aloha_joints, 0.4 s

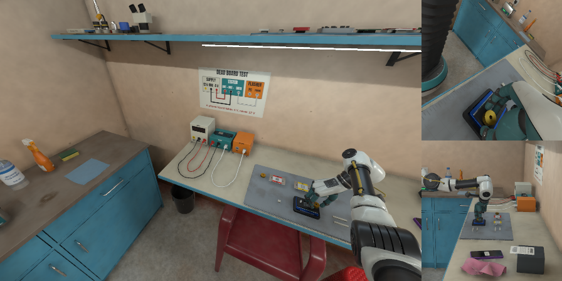R joints 51 32 43 56 -108 -101, 503 -430 51, 0 0 -100, 6 100 0, 28, tips 15 26 124, 24 68 126, 6 69 126, -9 41 65, -22 39 59. Torso joints 412. Base. Camera 84 -2 653, 82 4 -57, 4 -100 0
[0.896, 0.558, 0.750, 0.985, -1.881, -1.761, 0.29, 0.015, 0.026, 0.124, 0.024, 0.068, 0.126, 0.006, 0.069, 0.126, -0.009, 0.041, 0.065, -0.022, 0.039, 0.059, 0.412, 0.000, 0.000, 0.000]

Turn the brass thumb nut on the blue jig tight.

[0.882, 0.558, 0.775, 0.988, -1.873, -1.733, 0.19, 0.015, 0.030, 0.124, 0.023, 0.063, 0.125, 0.006, 0.066, 0.125, -0.009, 0.041, 0.066, -0.021, 0.039, 0.060, 0.412, 0.000, 0.000, 0.000]
